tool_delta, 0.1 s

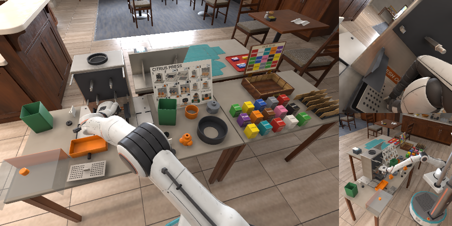R -336 748 635, 14 93 33, -18 -30 94, 0, tips 21 53 177, 24 75 179, 9 64 89, -14 61 79, -31 60 72. Base. Camera 827, 0 74 67, 100 0 0

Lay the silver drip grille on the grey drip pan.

R502507506498497501500t503516495i502485495m500499501r500500500l501500500 B500500500
